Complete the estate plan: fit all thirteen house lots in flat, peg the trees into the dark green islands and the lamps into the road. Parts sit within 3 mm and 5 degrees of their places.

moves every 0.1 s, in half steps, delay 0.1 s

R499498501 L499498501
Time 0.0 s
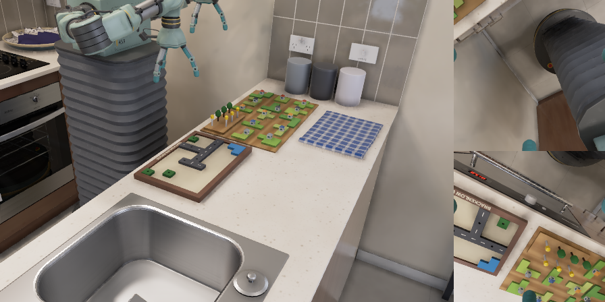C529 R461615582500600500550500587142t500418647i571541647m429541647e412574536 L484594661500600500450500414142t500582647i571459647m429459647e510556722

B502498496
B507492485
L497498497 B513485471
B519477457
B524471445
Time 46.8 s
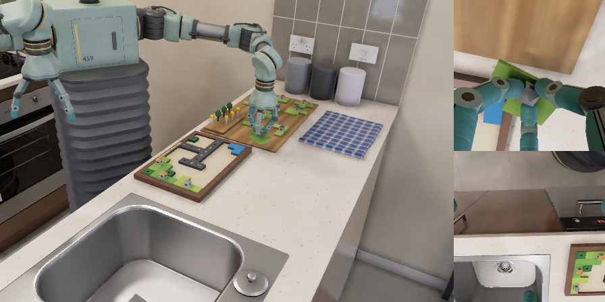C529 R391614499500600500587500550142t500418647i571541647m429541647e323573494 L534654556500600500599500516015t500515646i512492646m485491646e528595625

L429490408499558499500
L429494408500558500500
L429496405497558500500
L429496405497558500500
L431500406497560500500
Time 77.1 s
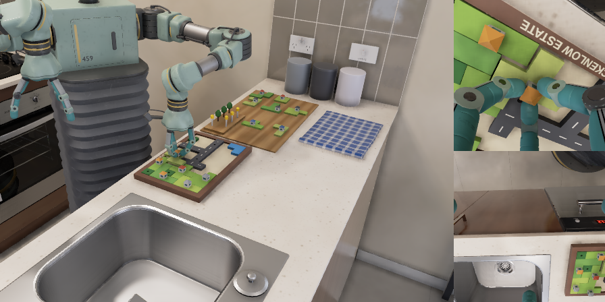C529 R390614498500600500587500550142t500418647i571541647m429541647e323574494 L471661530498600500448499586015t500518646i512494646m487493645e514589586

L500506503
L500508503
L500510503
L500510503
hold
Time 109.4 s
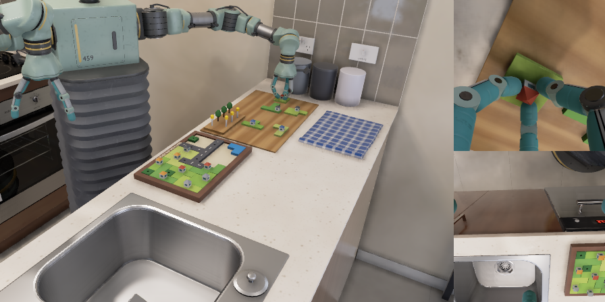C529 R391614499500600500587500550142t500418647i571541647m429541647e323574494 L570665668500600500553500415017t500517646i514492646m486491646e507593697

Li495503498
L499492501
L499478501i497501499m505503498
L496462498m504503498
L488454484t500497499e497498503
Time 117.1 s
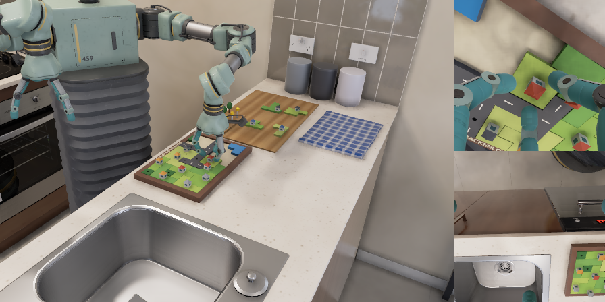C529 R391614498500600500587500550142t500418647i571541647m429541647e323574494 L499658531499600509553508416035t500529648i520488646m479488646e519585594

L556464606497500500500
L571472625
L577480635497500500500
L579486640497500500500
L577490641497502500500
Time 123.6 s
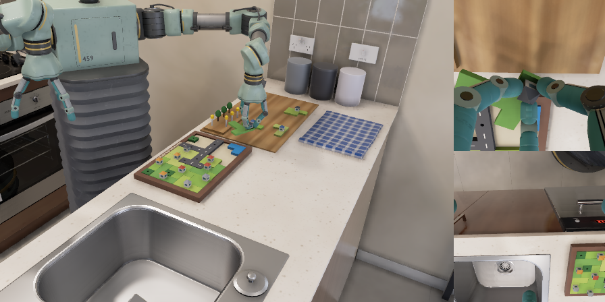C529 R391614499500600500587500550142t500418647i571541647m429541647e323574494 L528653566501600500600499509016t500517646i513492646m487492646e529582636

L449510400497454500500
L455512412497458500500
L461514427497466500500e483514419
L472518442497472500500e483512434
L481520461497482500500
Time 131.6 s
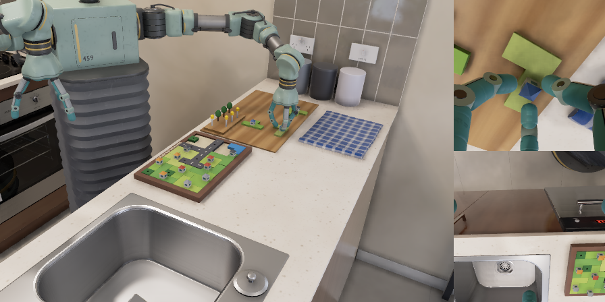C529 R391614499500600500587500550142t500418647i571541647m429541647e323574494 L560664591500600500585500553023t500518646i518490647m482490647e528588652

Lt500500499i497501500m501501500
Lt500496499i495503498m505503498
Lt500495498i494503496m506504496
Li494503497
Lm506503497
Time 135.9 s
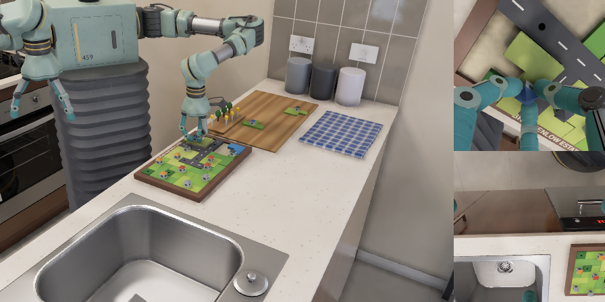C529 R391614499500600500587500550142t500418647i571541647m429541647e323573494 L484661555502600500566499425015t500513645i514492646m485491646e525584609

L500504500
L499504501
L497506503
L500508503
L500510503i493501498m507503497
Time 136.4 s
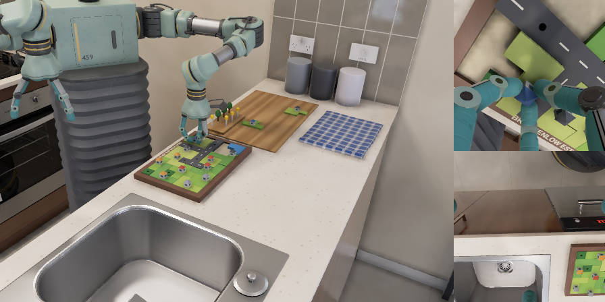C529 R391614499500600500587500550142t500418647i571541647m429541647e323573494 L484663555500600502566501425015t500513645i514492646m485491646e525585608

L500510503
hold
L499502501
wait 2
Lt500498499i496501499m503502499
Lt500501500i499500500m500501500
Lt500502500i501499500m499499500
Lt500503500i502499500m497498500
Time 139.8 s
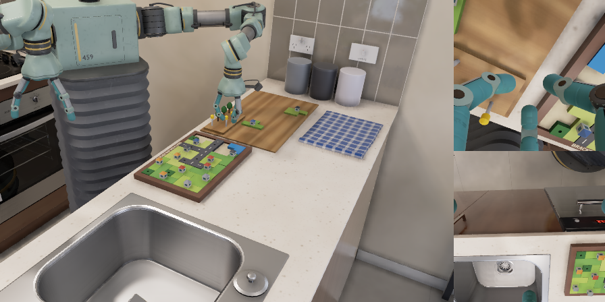C529 R391614499500600500587500550142t500418647i571541647m429541647e323573494 L515651581500600501549501413032t500524646i520488647m479488647e529580648

L609496598500524500500
L610498597500524500500
L609500598500524497500
L609502598500524497500
L609502598500524497500
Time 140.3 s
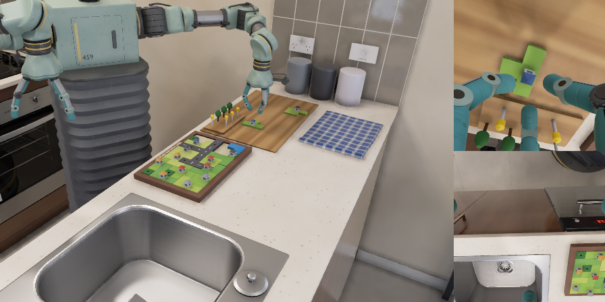C529 R391614499500600500587500550142t500418647i571541647m429541647e323573494 L542651604500600500531500405032t500524646i520488647m479488647e522586673

L609504598500524500500
L607508597500524500500
L602510591501522499500
L594512585500522497500
L582512575500518497500
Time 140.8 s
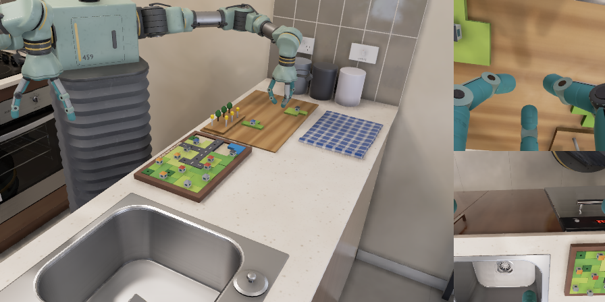C529 R391614499500600500587500550142t500418647i571541647m429541647e323573494 L567654625499600500514500401032t500524646i520488647m479488647e520588677

L569514564500516497500
L554516551501512499500
L538520536501510499500
L523516522
hold
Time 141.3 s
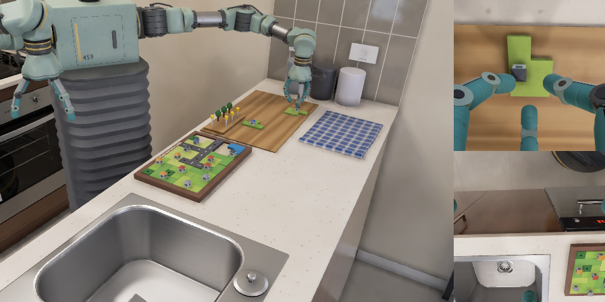C529 R391614499500600500587500550142t500418647i571541647m429541647e323573494 L580658636500600500504500400032t500524646i520488647m479488647e521587675

L501500504
L497496503499500499500
L496496501
hold
L497502500
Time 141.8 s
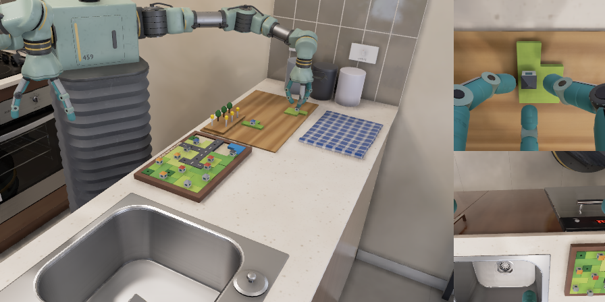C529 R391614499500600500587500550142t500418647i571541647m429541647e323573494 L581659638500600500503500400032t500524646i520488647m479488647e521587674

L501510501
L501520501
L499522501
L497522503t500492500i496503500m505503500
L496516501t500490500
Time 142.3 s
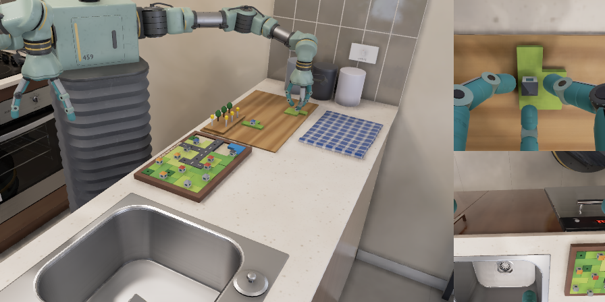C529 R391614499500600500587500550142t500418647i571541647m429541647e323573494 L582663638500600500503500400032t500524646i520488647m479488647e522588673

L497508500t500495500i495503500m505503500
Lt500496500i495503500m505503500
Lt500499500i498501499m502501499
Lt500495498i495503497m506503497
Lt500494497i493504496m507504496
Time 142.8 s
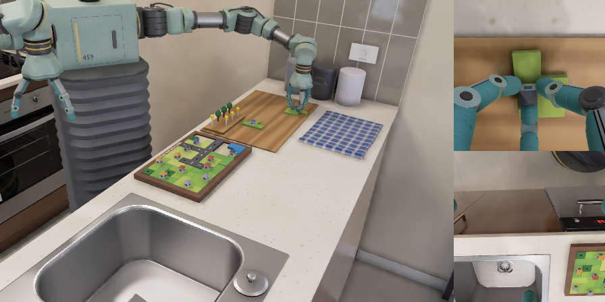C529 R391614499500600500587500550142t500418647i571541647m429541647e323573494 L582665638500600500503500400018t500516647i516491647m485491647e522588672

hold
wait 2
L496496501
hold
L494494500
hold
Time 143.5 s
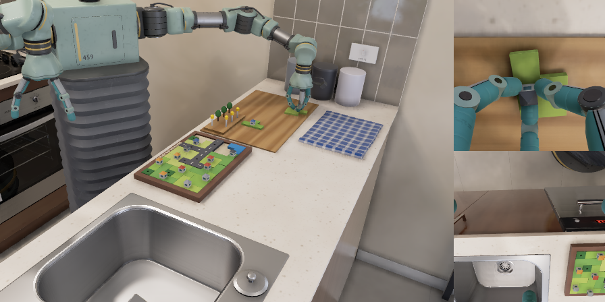C529 R391614499500600500587500550142t500418647i571541647m429541647e323573494 L582665638500600500503500400016t500514646i515491646m486492646e522588673

hold
hold
L496478501
L494458500
L486442488500494500500
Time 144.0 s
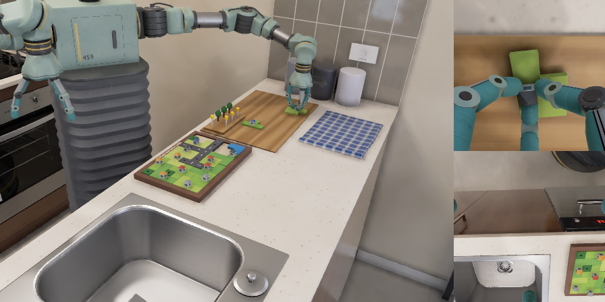C529 R391614499500600500587500550142t500418647i571541647m429541647e323573494 L581662638500600500503500400016t500514646i515491646m486492646e522588674

L472436472500486500500i494505497m506502497
L450440448500474500500
L433446426500464500500
L421454410500456500500
L414462403500454500500
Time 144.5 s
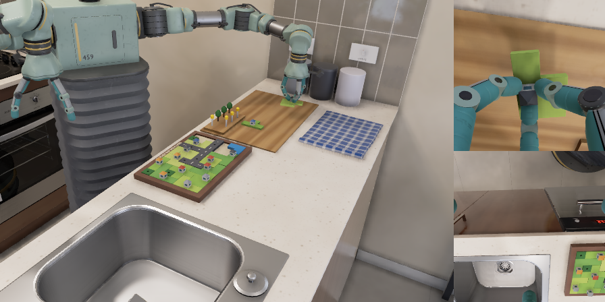C529 R391614499500600500587500550142t500418647i571541647m429541647e323573494 L573651628501600500520500402015t500514646i515492646m486492646e521587676

L410470401499452501500
L410476401499450501500
L410480401499450501500
L408482400499450501500
L408486400499450501500e521482437
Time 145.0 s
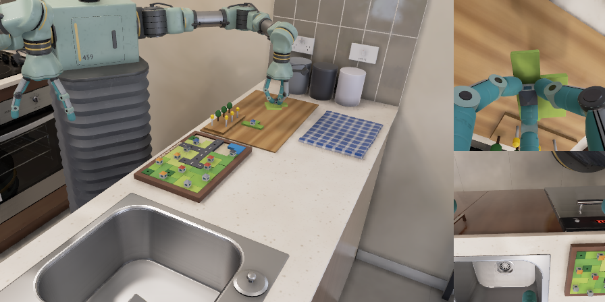C529 R391614499500600500587500550142t500418647i571541647m429541647e323573494 L552646604501600500557499418015t500514646i515492646m486492646e524585669

L408488400499448501500e523482427
L408490400500448500500e524482419
L408496400500448500500e521484413
L408498400499450501500
L411500400497450500500t500495498i493504497m506501498
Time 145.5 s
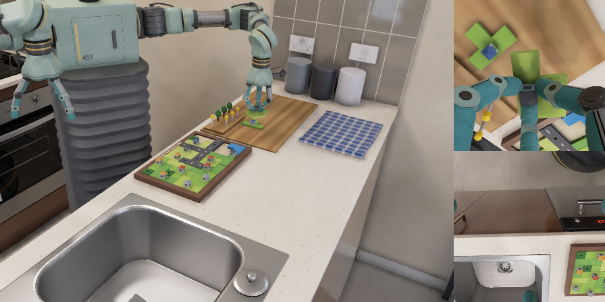C529 R391614499500600500587500550142t500418647i571541647m429541647e323574494 L532645581501600500584499445015t500514646i515492646m486492646e528581652

L410504401497450500500
L411508402499450501500
L415514407499452501500
L422518414499456501500
L435526429499464501500
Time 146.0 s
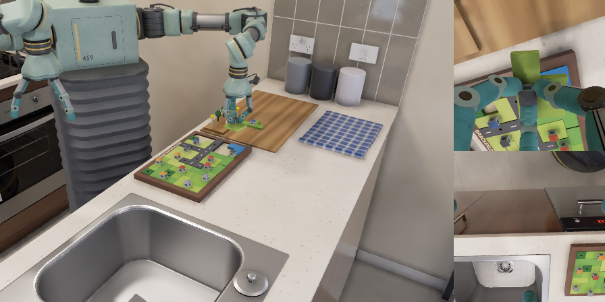C529 R391614499500600500587500550142t500418647i571541647m429541647e323573494 L515647562501600499597499475015t500514646i515491646m487491646e529582633

L449534444499470501500
L466544466500480500500
L481550482
L492548494499496499500
L497540500
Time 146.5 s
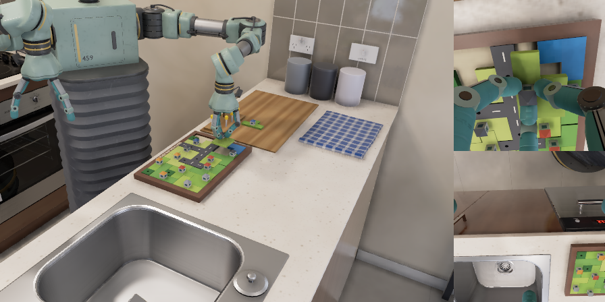C529 R391614499500600500587500550142t500418647i571541647m429541647e323573494 L506656552501600500600499493015t500514646i515491646m487491646e528587619

L499524501
hold
L499500501
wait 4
L500498503
hold
L500498503i493503497m505503498
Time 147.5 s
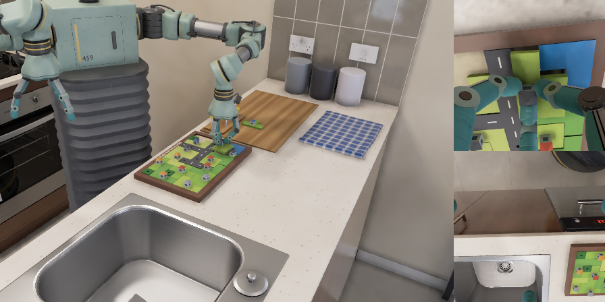C529 R391614499500600500587500550142t500418647i571541647m429541647e323573494 L506661552501600499600499493015t500514646i515491646m487491646e528590618

L500498503
hold
Li493505497m506502498
hold
L500500503499500501500
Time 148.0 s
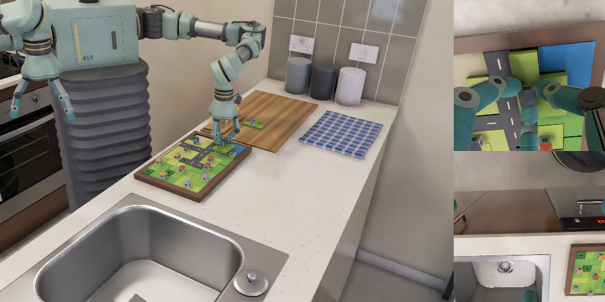C529 R391614499500600500587500550142t500418647i571541647m429541647e323573494 L506661552501600499600499493015t500514646i514491646m486492646e528590619

L501502501497502503500
L501502501
L499504501
L499506501500500500500
L499508501
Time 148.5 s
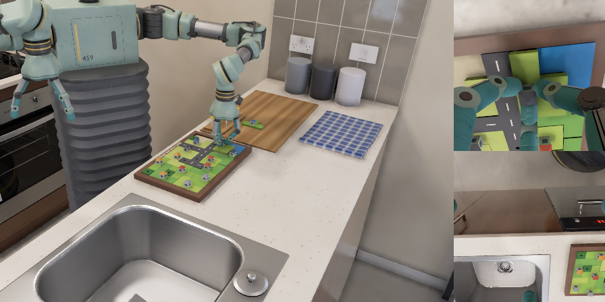C529 R391614499500600500587500550142t500418647i571541647m429541647e323573494 L506662552500600498600500492015t500514646i515491646m486492647e528591620

L499510501
L499510501
hold
hold
L499502501t500497499i495503498m504501498
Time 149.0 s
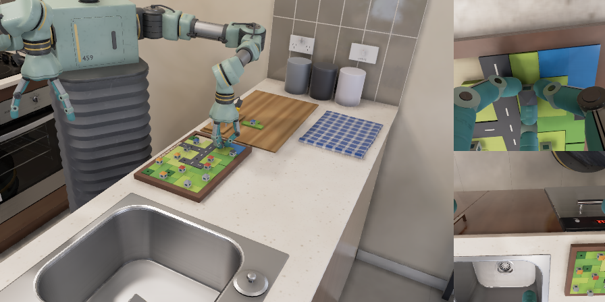C529 R391614499500600500587500550142t500418647i571541647m429541647e323573494 L506664552500600498600500492015t500513646i515491646m486492647e528592619

Lt500499499i498501499m502500499
Lt500501500i501500500m499500500
Lt500502500i502499500m498499500
Lt500503500i503498501m497498500
L500500503t500504500i504497501m496497500
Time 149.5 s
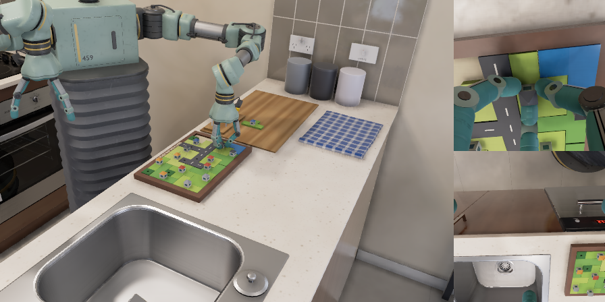C529 R391614499500600500587500550142t500418647i571541647m429541647e323574494 L506664552500600498600500492018t500516646i515491646m485491647e528592619

Lt500507500i507496501m494497500
Li509495501m496498500
Lt500504500i509496501
Lt500504501i508496502
Li507497502
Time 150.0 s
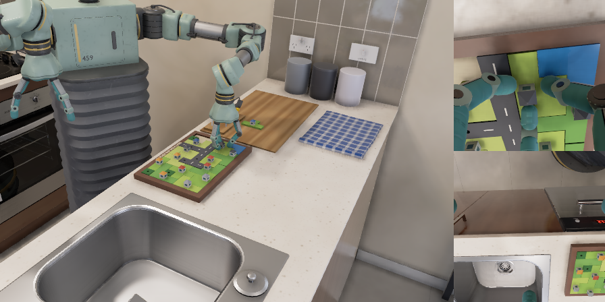C529 R391614498500600500587500550142t500418647i571541647m429541647e323574494 L506664552500600498600500492031t500522646i521488645m479488646e528592619

L498500504i503499502
Lt500499500i499501500m503502499
Lt500495498i495503498m507504497
Li495503498
Lt500496499i495503499
Lt500504502i502499502m495497502
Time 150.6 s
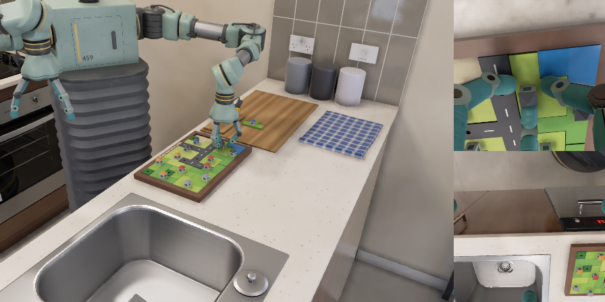C529 R391614499500600500587500550142t500418647i571541647m429541647e323574494 L506664552500600498600500492023t500519645i518489644m485491644e528592619

Lt500506503m493496503
L497488503
L498472504t500506502i504498502m498499501
L502458509
L508448515t500500499i501499501
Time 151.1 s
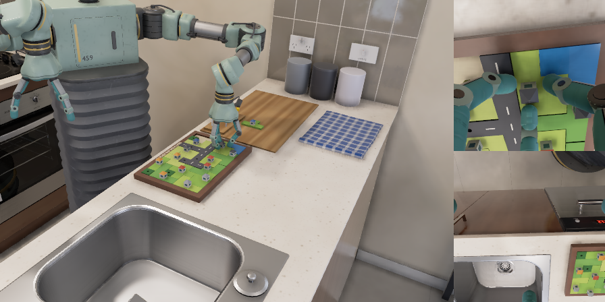C529 R391614499500600500587500550142t500418647i571541647m429541647e323573494 L506662552500600498600500492033t500525647i521488647m479488647e528591620

L517452533500498500500
L531458561501496501500i499500500
L545470588501494501500t500499500
L559480612503494500500
L564490623501492499500
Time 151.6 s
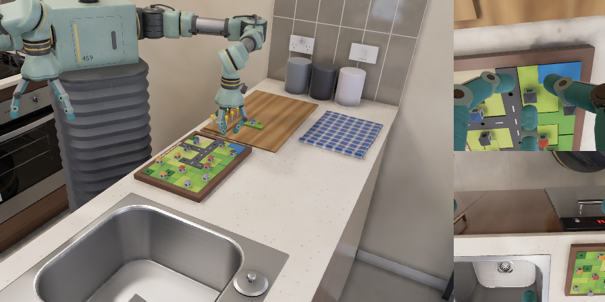C529 R391614498500600500587500550142t500418647i571541647m429541647e323573494 L513653563500600498600500495032t500524646i521488647m479488647e530587636

L568498628501492499500
L564504620503492500500
L557510610503494500500
L548514594503494500500
L540518580
